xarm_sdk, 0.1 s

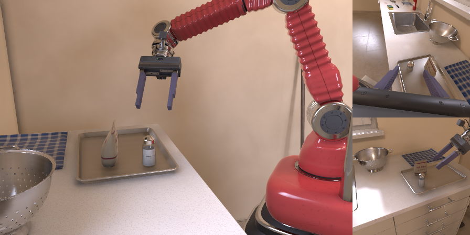R 479 319 164, -24 66 -71, 94 35 1, 84. Camera -17 1080 376, 47 -84 -27, -88 -48 0
arm.set_servo_cartesian([478.7, 319.2, 164.1, 179.2, -44.5, 110.9])
arm.set_gripper_position(555)

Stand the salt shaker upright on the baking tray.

arm.set_servo_cartesian([478.8, 318.5, 166.8, 179.5, -44.6, 110.8])
